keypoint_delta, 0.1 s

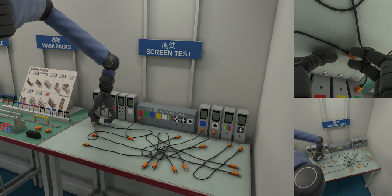R -253 519 1197, -19 96 19, -98 -18 -5, 22, tips 0 -23 158, 15 22 160, -15 21 160. Base. Camera 543, 0 30 95, 100 -2 0

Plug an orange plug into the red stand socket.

R494495512502501497497503472t500500500i500501500m500501500 B500500500
